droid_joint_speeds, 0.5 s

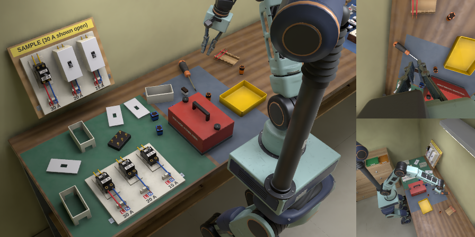R joints 15 32 -9 94 21 49 22, 570 -158 979, 19 13 -97, -82 -52 -23, 13. Torso joints 365. Base. Camera -398 763 1920, 55 -44 -71, -62 -79 1

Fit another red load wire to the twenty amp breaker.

[0.45, 0.52, 0.02, -0.72, 0.31, 0.09, -0.08, 0.91, 0.000, 0.000, 0.000, 0.000]
